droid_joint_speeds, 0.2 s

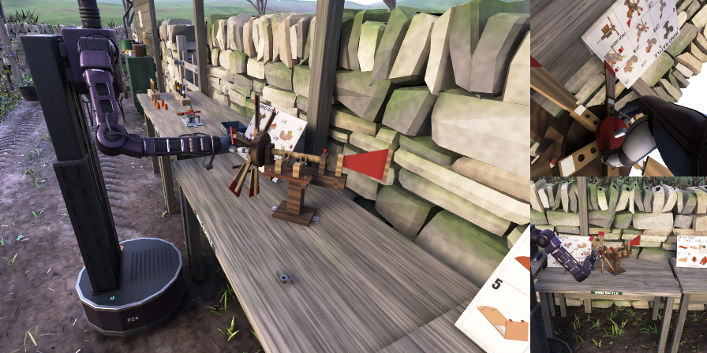R joints -2 41 -10 92 -78 -16 28, 542 -389 233, 73 -68 1, 68 73 1, 48, tips 13 9 105, 20 69 105, 5 70 105, -8 36 47, -18 35 43. Torso joints 806. Base. Camera 243 -1353 617, 31 84 -44, 94 -33 3

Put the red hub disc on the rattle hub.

[-0.05, -0.33, 0.42, 0.00, 0.02, 0.39, -0.35, 0.59, -0.008, -0.075, 0.020, -0.002, 0.035, 0.006, 0.001, 0.037, 0.012, 0.000, 0.000, 0.000, 0.000, 0.000, 0.000, -0.001, 0.000, 0.000, 0.00]
